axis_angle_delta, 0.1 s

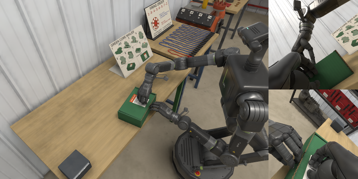R 548 25 892, 1 0 -100, 32 95 1, 10, tips 14 34 124, 21 58 125, 4 58 125, -13 59 121, -27 61 110. L 492 37 852, 76 -37 -53, -48 22 -85, 14, tips 15 -32 124, 21 -62 126, 4 -62 126, -13 -62 122, -28 -64 109. Base. Camera 510 817 1796, 10 -70 -71, -99 -14 0

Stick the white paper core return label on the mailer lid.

right position: -0.3 -0.8 2.6; rotation: 0.09 0.68 -0.73 0.3; gripper: 2.0; thumb: 0.4 -0.8 0.0; index: 0.0 0.7 0.0; middle: 0.0 0.6 0.0; ring: 0.0 0.7 0.0; little: 0.1 0.5 0.0
left position: -1.4 1.0 1.2; gripper: 2.1; thumb: 0.0 0.6 0.0; index: 0.0 -0.5 0.0; middle: 0.0 -0.5 0.0; ring: 0.0 -0.6 0.0; little: 0.1 -0.5 0.0
base: 0.0 0.0 0.0
